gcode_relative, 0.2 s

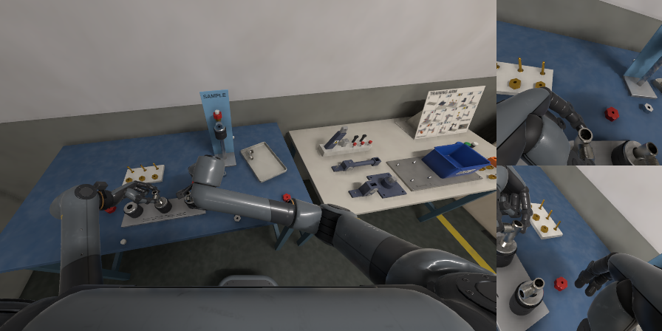R 455 174 159, 0 0 -100, 82 57 0, 69, tips 17 4 124, 27 90 124, 6 89 124, -13 40 66. L 430 368 115, 1 -77 -64, -90 -29 33, 18, tips 15 -22 123, 25 -68 125, 6 -45 63, -14 -43 56. Base. Head 0 52. Camera 126 0 696, 62 0 -79, 0 -100 0

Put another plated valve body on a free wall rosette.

T1 G91 G1 X0.0 Y0.0 Z0.0 A0.0 B0.0 C0.0 S68.9
T2 G91 G1 X-3.9 Y-0.9 Z-1.4 A0.5 B-3.0 C0.1 S3.5
